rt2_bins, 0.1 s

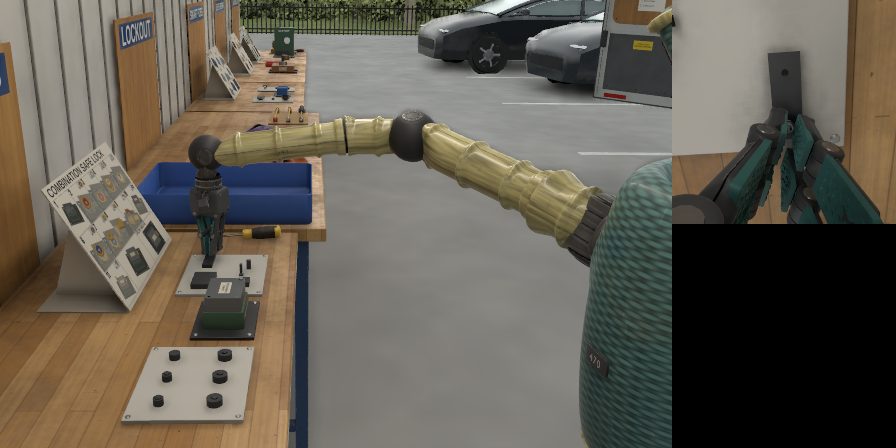R 790 -762 39, -1 0 -100, 89 -46 -1, 8. Base. Camera 745 859 660, -15 -93 -33, -99 15 2

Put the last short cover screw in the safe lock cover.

0 128 128 130 128 128 128 254 128 128 128
